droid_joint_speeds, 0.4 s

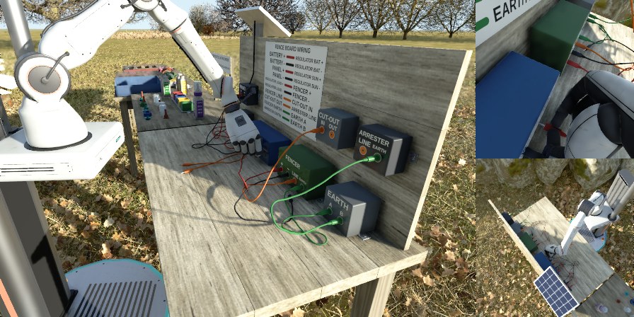R joints -32 47 95 143 -47 -17, 662 253 28, 23 27 -94, 31 -93 -19, 0, tips 25 53 155, 26 78 157, 9 65 88, -15 61 79, -32 60 71. Torso joints 591. Base. Camera 520 -806 495, 6 91 -42, 100 -7 0

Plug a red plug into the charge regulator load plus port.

[0.00, 0.01, -0.02, -0.01, -0.01, 0.01, 1.00, 0.002, 0.013, -0.008, 0.003, -0.012, -0.008, 0.000, 0.000, 0.000, 0.000, 0.000, 0.000, 0.000, 0.000, 0.000, 0.000, 0.000, 0.000, 0.000]
